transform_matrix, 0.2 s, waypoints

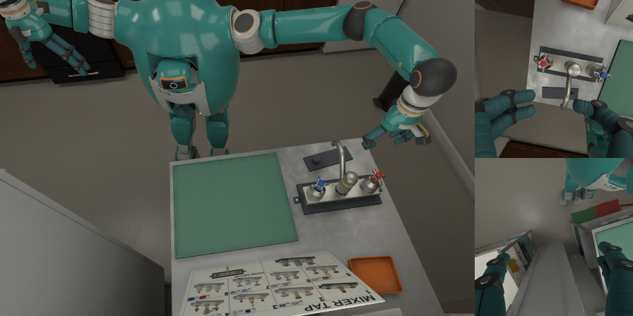R 289 -247 389, 0 0 -100, 0 100 0, 126, tips 0 -75 146, 12 74 147, -12 74 147. L 353 633 272, -3 5 -100, 39 -92 -5, 48, tips 0 33 130, 12 -32 130, -12 -32 130. Base. Camera 795 306 877, -50 -7 -86, -13 99 -1
right matrix: -1.000 0.000 -0.001 0.289 0.000 1.000 0.001 -0.247 0.001 0.001 -1.000 0.389; gripper: 0.126; thumb: 0.000 -0.075 0.146; index: 0.012 0.074 0.147; middle: -0.012 0.074 0.147
left matrix: 0.921 0.390 -0.026 0.353 0.390 -0.919 0.047 0.633 -0.006 -0.053 -0.999 0.272; gripper: 0.048; thumb: 0.000 0.033 0.130; index: 0.012 -0.032 0.130; middle: -0.012 -0.032 0.130
base: 0.000 0.000 0.000

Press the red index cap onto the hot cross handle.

done
